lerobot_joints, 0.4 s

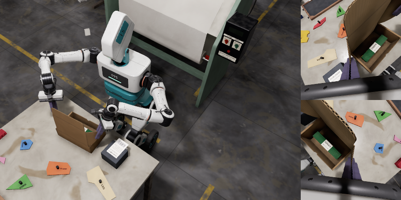R joints 106 37 -81 87 -83 96 13, 535 -167 158, 20 12 -97, 63 -77 3, 2. L joints 103 44 -78 104 -88 86 25, 521 136 154, 36 -23 -90, -59 -81 -3, 2. Torso joints 210. Base. Camera 1090 759 1513, -56 -29 -78, -51 86 5
{"right_j1.pos": 105.6, "right_j2.pos": 37.1, "right_j3.pos": -80.7, "right_j4.pos": 87.0, "right_j5.pos": -82.7, "right_j6.pos": 96.4, "right_j7.pos": 12.6, "right_grip.pos": 2, "left_j1.pos": 102.8, "left_j2.pos": 43.6, "left_j3.pos": -78.0, "left_j4.pos": 103.6, "left_j5.pos": -88.4, "left_j6.pos": 85.6, "left_j7.pos": 25.2, "left_grip.pos": 2, "t1.pos": 210.4, "forward.pos": 0.0, "left.pos": 0.0, "turn_left.pos": 0.0}

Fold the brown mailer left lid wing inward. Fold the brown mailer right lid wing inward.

{"right_j1.pos": 107.9, "right_j2.pos": 39.0, "right_j3.pos": -83.5, "right_j4.pos": 98.0, "right_j5.pos": -86.5, "right_j6.pos": 92.4, "right_j7.pos": 36.3, "right_grip.pos": 0, "left_j1.pos": 104.6, "left_j2.pos": 41.5, "left_j3.pos": -80.4, "left_j4.pos": 113.2, "left_j5.pos": -97.5, "left_j6.pos": 86.6, "left_j7.pos": 51.9, "left_grip.pos": 0, "t1.pos": 209.4, "forward.pos": 0.0, "left.pos": 0.0, "turn_left.pos": 0.0}
